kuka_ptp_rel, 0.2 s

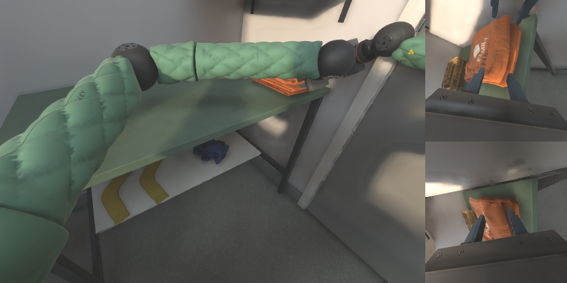R joints 102 67 -92 101 -90 47 -88, 893 -409 82, 70 37 -62, -49 -38 -78, 49. L joints 98 3 -87 96 -142 90 22, 802 -289 81, 86 -7 -51, -49 -37 -79, 49. Torso joints 321. Base. Head 3 39. Camera 146 -1 310, 77 4 -64, 5 -100 -1

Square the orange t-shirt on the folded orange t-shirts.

R: PTP_REL {A1 0.09, A2 1.20, A3 0.31, A4 1.04, A5 0.21, A6 0.40, A7 -0.19}
R: GRIP(52.0)
L: PTP_REL {A1 -0.05, A2 -0.43, A3 0.47, A4 0.52, A5 0.46, A6 0.76, A7 0.68}
L: GRIP(51.7)
